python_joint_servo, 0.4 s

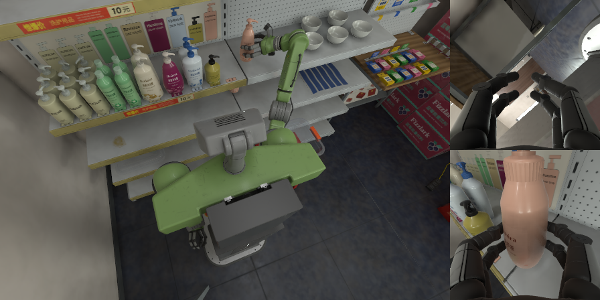R joints 35 43 61 40 109 -127 102, 645 -321 1179, 70 59 -41, 64 -77 -2, 59, tips 18 -36 146, 18 38 146, -18 42 146, -18 -40 146. L joints 1 -19 8 46 107 151 -113, -67 234 452, -97 14 -19, 4 -71 -71, 20, tips 18 18 146, 18 -18 147, -18 -18 147, -18 18 147. Torso joints 514. Base. Camera -208 117 1863, 44 -16 -88, -35 -94 0
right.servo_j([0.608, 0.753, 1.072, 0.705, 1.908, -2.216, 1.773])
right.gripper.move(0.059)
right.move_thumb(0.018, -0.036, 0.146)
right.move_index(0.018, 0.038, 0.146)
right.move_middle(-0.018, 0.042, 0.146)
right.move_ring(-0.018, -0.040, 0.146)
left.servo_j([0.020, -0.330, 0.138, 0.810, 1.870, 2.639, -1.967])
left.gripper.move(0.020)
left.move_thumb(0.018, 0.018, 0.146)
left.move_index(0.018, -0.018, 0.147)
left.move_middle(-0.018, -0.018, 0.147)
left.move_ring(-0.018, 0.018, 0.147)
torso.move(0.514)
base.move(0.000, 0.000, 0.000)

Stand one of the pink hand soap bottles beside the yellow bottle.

right.servo_j([0.572, 1.090, 0.683, 0.424, 2.220, -2.407, 1.473])
right.gripper.move(0.044)
right.move_thumb(0.018, -0.012, 0.139)
right.move_index(0.018, 0.003, 0.136)
right.move_middle(-0.018, 0.005, 0.137)
right.move_ring(-0.018, -0.005, 0.137)
left.servo_j([0.022, -0.326, 0.130, 0.812, 1.879, 2.627, -1.957])
left.gripper.move(0.019)
left.move_index(0.018, -0.017, 0.146)
left.move_ring(-0.018, 0.018, 0.146)
torso.move(0.515)
